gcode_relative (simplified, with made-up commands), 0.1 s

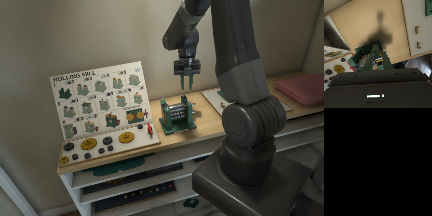R 447 -189 172, 6 -2 -100, -72 -69 -3, 24. Camera -110 457 629, 63 -55 -55, -70 -71 -9

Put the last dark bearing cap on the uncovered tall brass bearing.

G91 G1 X-5.9 Y-26.8 Z-4.1 A0.0 B-0.7 C-3.4 S29.9
